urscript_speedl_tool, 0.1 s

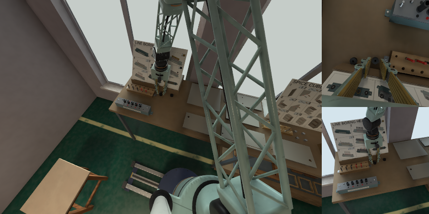R 0 733 633, 0 100 -1, -96 0 27, 38. Base. Camera 781, 0 84 55, 100 0 0

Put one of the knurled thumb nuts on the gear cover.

speedl(in_tool([0.000, 0.000, 0.000, 0.00, 0.00, 0.00]), a=5)
rq_move(201)
set_base([0.000, 0.000, 0.00])
